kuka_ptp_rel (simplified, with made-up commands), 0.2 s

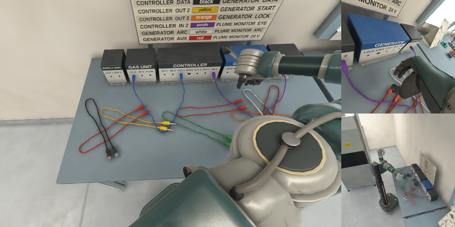R joints 76 108 -107 117 -140 73 -61, 273 -573 902, 4 -2 -100, -2 -100 2, 24, tips 15 27 124, 24 66 125, 7 66 126, -10 40 66, -22 39 59. Torso joints 738. Base. Head -37 60. Camera 103 -46 1442, 39 -30 -87, -61 -79 0

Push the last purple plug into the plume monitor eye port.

PTP_REL {A1 -1.07, A2 -2.52, A3 -0.50, A4 4.07, A5 -2.46, A6 0.66, A7 0.04}
GRIP(24.0)
SET_torso({t1 -2.4})
